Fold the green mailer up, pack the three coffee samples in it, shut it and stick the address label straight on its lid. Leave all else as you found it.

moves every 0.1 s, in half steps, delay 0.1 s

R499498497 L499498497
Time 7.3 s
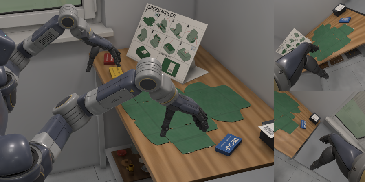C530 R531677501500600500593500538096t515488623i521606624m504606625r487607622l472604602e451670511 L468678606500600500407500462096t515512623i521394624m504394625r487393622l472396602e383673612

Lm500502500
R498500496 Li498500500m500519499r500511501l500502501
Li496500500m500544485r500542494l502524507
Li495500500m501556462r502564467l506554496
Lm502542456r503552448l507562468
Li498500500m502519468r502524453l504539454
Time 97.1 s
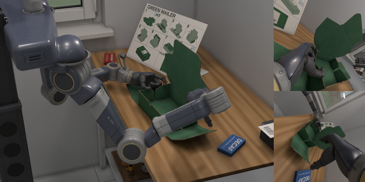C530 R555704563525587542449475582096t515488623i521604625m504606626r488607621l472605602e496705518 L522724647546511412411499453040t515491615i515416616m506456574r490460566l479461560e413722634

Lt490501499i498498500
hold
Lt490502499
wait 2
Lt490502499
hold
Lt490503499
hold
Li497498500
Lt489503498
Lt489504498
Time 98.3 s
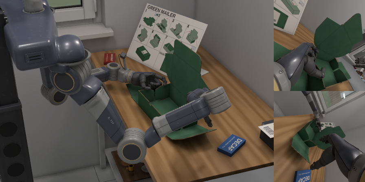C530 R555704563525587542449475582096t515488623i521604625m504606626r488607621l472605602e496705518 L522724647546511412412499453041t515493616i515416616m506456574r490460566l479461560e413722634

Li497498500
Lt490504498
Lt490504498
L495518497t490505498
hold
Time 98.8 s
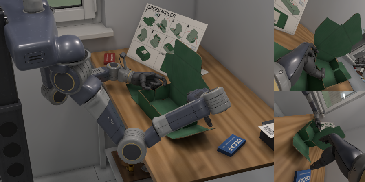C530 R555704563525587542449475582096t515488623i521604625m504606626r488607621l472605602e496705518 L522724647546511412412499453043t515494615i515416617m506456574r490460566l479461560e413722634

Lt490505498
hold
hold
hold
hold
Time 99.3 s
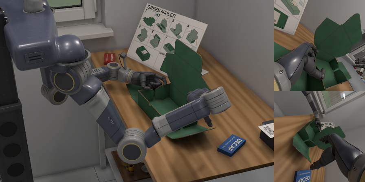C530 R555704563525587542449475582096t515488623i521604625m504606626r488607621l472605602e496705518 L522724647546511412412498453045t514496615i515415617m506456574r490460566l479461560e413722634

hold
hold
Li498498499
hold
Lt491504498
Lt491504499
Li498499500
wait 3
Li497500501
hold
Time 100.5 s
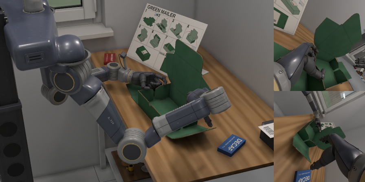C530 R555704563525587542449475582096t515488623i521604625m504606626r488607621l472605602e496705518 L522724647546511412412498453046t515497615i515415616m506456574r490460566l479461560e413722634

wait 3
Lt491503498
hold
hold
Li498499499
hold
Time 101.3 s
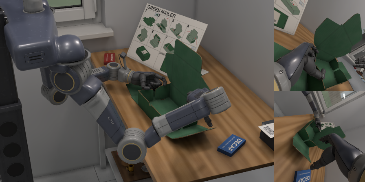C530 R555704563525587542449475582096t515488623i521604625m504606626r488607621l472605602e496705518 L522724647546511412412498453045t515497615i515416617m506456574r490460566l479461560e413722634

hold
Li498498500
hold
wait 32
R503504490t500504501i500499500m500498499r500498500l500499501e500496486 Li497498501
R508510479t500516502i500490501m500490500r500489500l501493504e501492471
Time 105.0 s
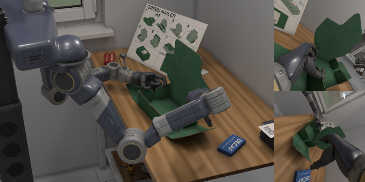C530 R555704563525587542449475582096t515488623i521604625m504606626r488607621l472605602e496705518 L522724647546511412412498453045t515497615i515416616m506456574r490460566l479461560e413722634

R511512474502500501500t500517501i500489500m500488500r500488500l501491505e501490468
R510512475502498504500t500514500m500487500r500488500l501491504e502488470 Lt492504499
R510512475t500510500i500492499m500488500r500488500l500490504e502488470 Li498499499
R510514475t500502500i501500500m500493500r500493500e501488471
R510516475502500501500t500512500i500494500m500498500r500493500l500493502e500490480
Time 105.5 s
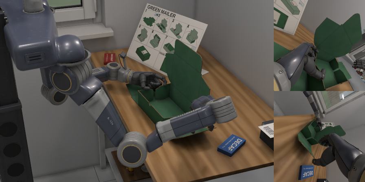C530 R558708556524587543449473582066t515508624i521589625m504589625r488589622l472592608e496702510 L522724647546511412412499453046t515497615i515416617m506456574r490460566l479461560e413722634

R510522475504498505500t500502500m500497500r500497500
R509536477506496509500m500496500r500497500l500497500
R511550478507496510500t500502500i500498500m500498500
R511562481509494511500t500498500i500498500m500498500 Lt491503498
R510568485510494514500
